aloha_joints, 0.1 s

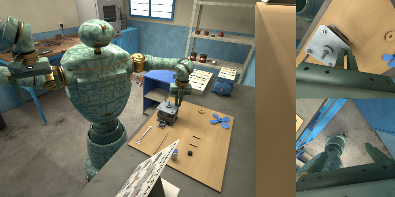R joints 154 64 -93 122 -105 148 -172, 318 -278 316, 0 0 -100, 0 -100 0, 110. L joints 87 71 -60 122 -136 135 149, 422 334 121, 0 0 -100, 51 86 0, 9. Torso joints 238. Base. Camera 946 -193 633, -71 44 -56, 51 86 3
[1.523, 1.235, -1.045, 2.125, -2.369, 2.349, 2.609, 0.08, 2.687, 1.110, -1.617, 2.133, -1.830, 2.578, -3.010, 1.00, 0.238, 0.000, 0.000, 0.000]

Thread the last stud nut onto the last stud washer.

[1.564, 1.242, -1.092, 2.128, -2.342, 2.324, 2.306, 0.06, 2.686, 1.110, -1.617, 2.133, -1.829, 2.577, -3.009, 1.00, 0.239, 0.000, 0.000, 0.000]
